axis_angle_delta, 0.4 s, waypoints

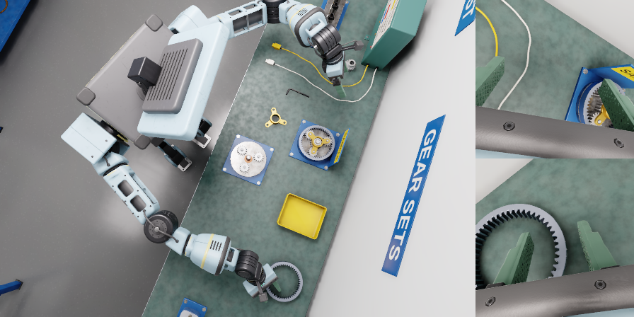R 841 -286 907, 71 -20 -67, -25 -97 2, 53. L 572 481 1032, 61 5 -79, 42 -86 28, 110. Base. Camera 573 -127 2103, -12 13 -98, 78 63 -1

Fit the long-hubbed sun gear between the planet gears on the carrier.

right position: 0.0 0.0 0.1
left position: 0.2 10.4 -5.6; rotation: 0.28 0.28 0.92 28.0
base: 0.0 0.0 0.0
